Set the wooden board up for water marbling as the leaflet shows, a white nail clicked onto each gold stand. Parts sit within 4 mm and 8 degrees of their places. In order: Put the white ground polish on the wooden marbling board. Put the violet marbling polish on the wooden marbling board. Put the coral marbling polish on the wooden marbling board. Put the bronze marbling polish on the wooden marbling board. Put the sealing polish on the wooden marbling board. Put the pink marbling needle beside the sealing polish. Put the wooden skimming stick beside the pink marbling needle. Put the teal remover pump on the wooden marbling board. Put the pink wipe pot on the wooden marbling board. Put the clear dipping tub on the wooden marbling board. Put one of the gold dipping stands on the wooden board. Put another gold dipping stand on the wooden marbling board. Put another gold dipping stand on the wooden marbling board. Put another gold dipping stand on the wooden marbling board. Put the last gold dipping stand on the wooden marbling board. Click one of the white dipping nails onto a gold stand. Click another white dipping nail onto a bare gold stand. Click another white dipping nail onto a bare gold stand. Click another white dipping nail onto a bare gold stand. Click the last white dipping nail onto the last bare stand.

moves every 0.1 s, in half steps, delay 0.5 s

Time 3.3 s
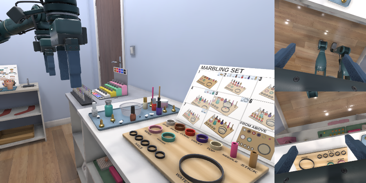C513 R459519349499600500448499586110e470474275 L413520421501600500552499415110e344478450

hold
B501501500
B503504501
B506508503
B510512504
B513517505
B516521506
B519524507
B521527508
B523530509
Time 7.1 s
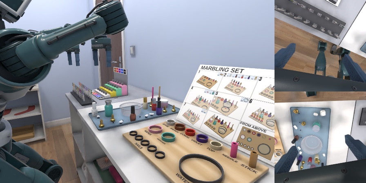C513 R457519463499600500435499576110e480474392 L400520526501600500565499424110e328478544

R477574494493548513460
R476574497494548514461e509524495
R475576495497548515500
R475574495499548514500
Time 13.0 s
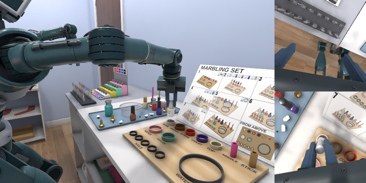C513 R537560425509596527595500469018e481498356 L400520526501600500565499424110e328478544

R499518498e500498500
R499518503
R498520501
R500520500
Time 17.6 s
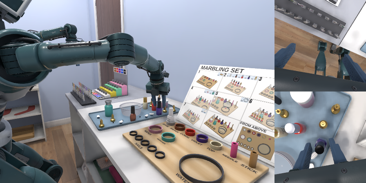C513 R530572461514595526588500452040e486499383 L400520526501600500565499424110e328478544

R500496500
R499476498
R502450495
R507426483
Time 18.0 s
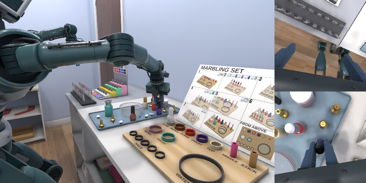C513 R530572461514595526588500452018e486499383 L400520526501600500565499424110e328478544

R512414464
R523416438
R533432417e488476440
R538454402
R541472394
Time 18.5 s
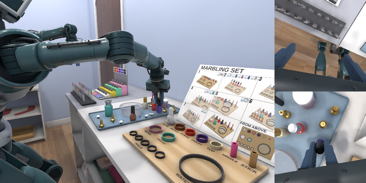C513 R530567460515595526588500452018e486497382 L400520526501600500565499424110e328478544

R545488390
R543498391
R543506391
R543510391
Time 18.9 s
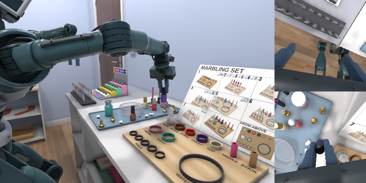C513 R535550448514595526588500452018e484491372 L400520526501600500565499424110e328478544

R543518391
R543528393
R538542405
R532554419
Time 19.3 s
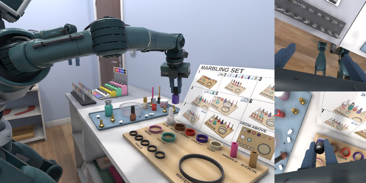C513 R544546425514595526588500452018e481493359 L400520526501600500565499424110e328478544

R524558447
R513554473
R504534491
hold
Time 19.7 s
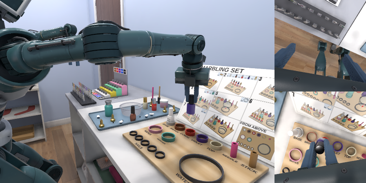C513 R553550401514596526588500452018e479496352 L400520526501600500565499424110e328478544

hold
hold
R500506500e502496504
R503514501e504498507
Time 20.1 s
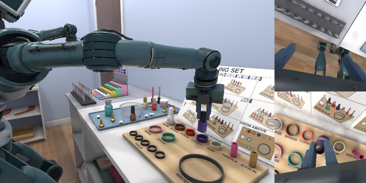C513 R558561389514596526588500452018e479501351 L400520526501600500565499424110e328478544

R503518501e500502504
R500518500
R500520500
R500520500
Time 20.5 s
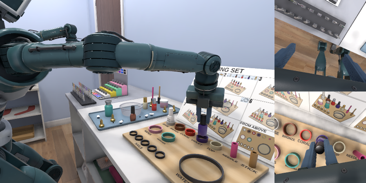C513 R558563388515596525588499452018e479501351 L400520526501600500565499424110e328478544

R500512500
hold
R500502500
hold
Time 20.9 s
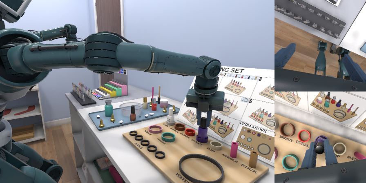C513 R558566388515596525588499452018e479501352 L400520526501600500565499424110e328478544

R500502500500500500523
hold
hold
hold
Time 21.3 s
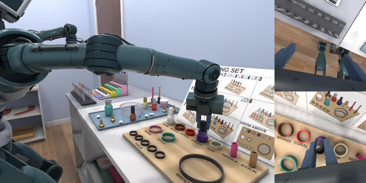C513 R558569388515596525588499452018e479502353 L400520526501600500565499424110e328478544

hold
hold
R500494500
R499468503
R497438506
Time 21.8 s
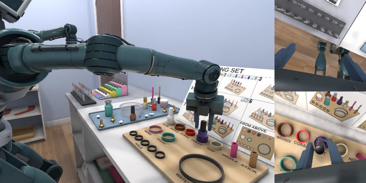C513 R558569388515596525588499452037e479502353 L400520526501600500565499424110e328478544

R490414528
R479410554
R467430583
R461456605
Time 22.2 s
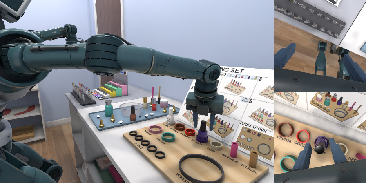C513 R558568388515596525588499452041e479502353 L400520526501600500565499424110e328478544

R458480616e513480532
R456496621e516480543
R456510621e514484547
R455518619
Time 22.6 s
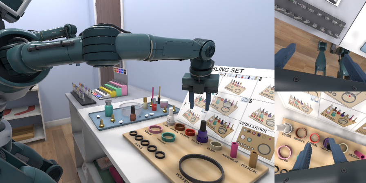C513 R555551397515595526588499452041e479497351 L400520526501600500565499424110e328478544

R457522618
R455524619
R455526619
R455524619
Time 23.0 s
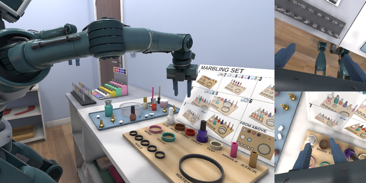C513 R546547422515596526588500452041e481493357 L400520526501600500565499424110e328478544

R458524616
R458524613
R468526588
R477526562e494506553
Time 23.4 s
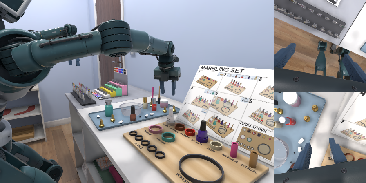C513 R536552448514596526588500452041e484492371 L400520526501600500565499424110e328478544

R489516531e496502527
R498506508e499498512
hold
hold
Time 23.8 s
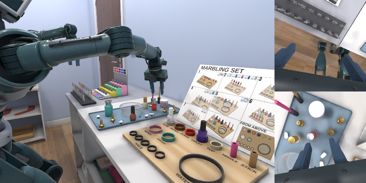C513 R528557472514596526588500452041e486493390 L400520526501600500565499424110e328478544

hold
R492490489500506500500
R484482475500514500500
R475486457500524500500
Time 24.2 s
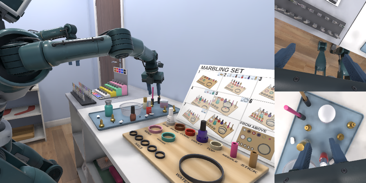C513 R526560478515595526588500452041e485494397 L400520526501600500565499424110e328478544

R464498446500532500500
R467510452500528500500
R478516467500520500500
R491512484498510501500
R497504495
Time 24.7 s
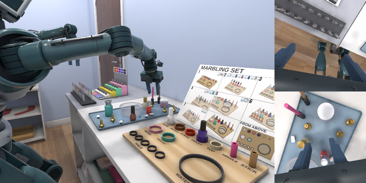C513 R524558476516595525585500448041e485491394 L400520526501600500565499424110e328478544

hold
hold
R500516500
R500530500
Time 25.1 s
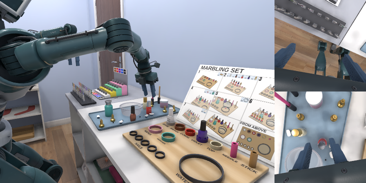C513 R517560466521595522574500432041e485488384 L400520526501600500565499424110e328478544

R500540500
R500542500
R498538501
R498528501
